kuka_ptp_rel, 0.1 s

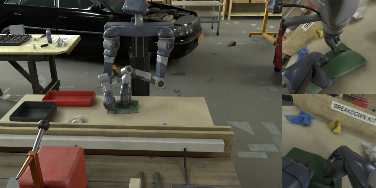R joints 35 17 -39 100 24 -73 13, 510 -136 835, -1 34 -94, 100 3 0, 13, tips 15 27 124, 15 66 125, 7 44 74, -10 40 66, -21 40 59. L joints -40 22 -17 94 -28 -91 51, 419 -90 845, 7 0 -100, -100 0 -7, 45, tips 16 -16 125, 21 -76 126, 4 -76 126, -13 -71 122, -27 -69 110. Torso joints 564. Base. Camera 2168 138 1744, -90 -5 -43, -5 100 -1

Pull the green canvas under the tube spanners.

R: GRIP(13.5)
L: GRIP(30.1)
